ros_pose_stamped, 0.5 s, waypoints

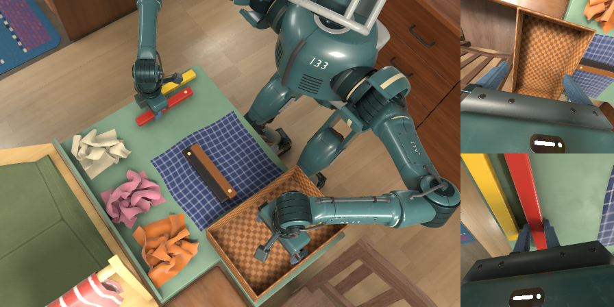R 462 -221 17, 1 0 -100, 1 100 0, 26. L 460 328 205, 0 0 -100, 0 -100 0, 110. Base. Camera 734 437 1212, -28 -31 -91, -79 61 4
right_pose: {position: {x: 0.4622, y: -0.2214, z: 0.0171}, orientation: {x: 0.003, y: 1.000, z: -0.002, w: 0.005}}
right_gripper: {position: 0.0264}
left_pose: {position: {x: 0.4601, y: 0.3283, z: 0.2048}, orientation: {x: 1.000, y: 0.001, z: -0.001, w: 0.000}}
left_gripper: {position: 0.1100}
base: {forward: 0.0000, left: 0.0000, turn_left: 0.000}

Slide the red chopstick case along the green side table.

right_pose: {position: {x: 0.4189, y: -0.2211, z: 0.0155}, orientation: {x: 0.004, y: 1.000, z: 0.003, w: -0.001}}
right_gripper: {position: 0.0228}
left_pose: {position: {x: 0.4601, y: 0.3282, z: 0.2048}, orientation: {x: 1.000, y: 0.000, z: 0.000, w: 0.000}}
